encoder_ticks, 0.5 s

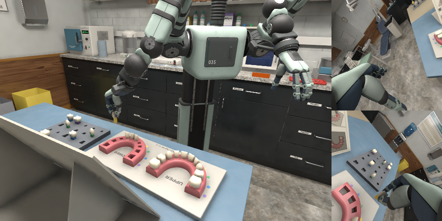R joints 137 0 -31 124 16 -29 103, 292 -457 116, 1 -1 -100, -71 -70 0, 2, tips 13 30 104, 13 50 105, 5 38 53, -8 36 47. L joints 145 10 55 117 54 -2 12, 472 46 230, 0 0 -100, -100 0 0, 81, tips 13 10 103, 18 -89 104, 3 -89 105, -11 -90 102. Torso joints 756. Base. Camera 933 -408 395, -90 19 -39, 20 98 2
3608,2046,1690,3460,2228,1717,3219,2,13,30,104,13,50,105,5,38,53,-8,36,47,3696,2165,2674,3384,2667,2025,2187,81,13,10,103,18,-89,104,3,-89,105,-11,-90,102,756,0,0,2048

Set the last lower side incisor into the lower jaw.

3624,1963,1742,3525,2215,1855,3103,0,15,44,99,15,37,100,5,38,53,-8,36,47,3696,2166,2675,3385,2667,2025,2187,81,13,10,103,18,-89,104,3,-89,105,-11,-90,102,756,0,0,2048
